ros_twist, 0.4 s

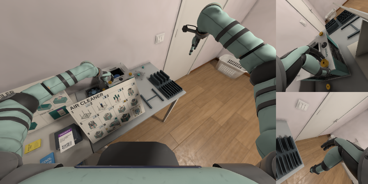R 619 -321 407, -3 0 -100, 84 -54 -3, 69, tips 12 -2 104, 18 80 105, 3 80 105. L 560 209 193, -1 1 -100, -81 58 1, 33, tips 13 -16 105, 18 -62 105, 3 -62 105. Base. Head 0 52. Camera 77 1 705, 61 0 -79, 0 -100 0

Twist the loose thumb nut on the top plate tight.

right_twist: {linear: {x: 0.000, y: -0.001, z: 0.000}, angular: {x: 0.00, y: 0.00, z: 0.00}}
right_gripper: {position: 0.069}
right_thumb: {thumb_x: 0.000, thumb_y: 0.000, thumb_z: 0.000}
right_index: {index_x: 0.000, index_y: 0.000, index_z: 0.000}
right_middle: {middle_x: 0.000, middle_y: 0.000, middle_z: 0.000}
left_twist: {linear: {x: 0.002, y: -0.002, z: 0.000}, angular: {x: 0.01, y: 0.00, z: 1.94}}
left_gripper: {position: 0.034}
left_thumb: {thumb_x: 0.000, thumb_y: 0.000, thumb_z: 0.000}
left_index: {index_x: 0.000, index_y: 0.000, index_z: 0.000}
left_middle: {middle_x: 0.000, middle_y: 0.000, middle_z: 0.000}
cmd_vel: {linear: {x: 0.000, y: 0.000}, angular: {z: 0.000}}
head: {pan: 0.00, tilt: 0.00}
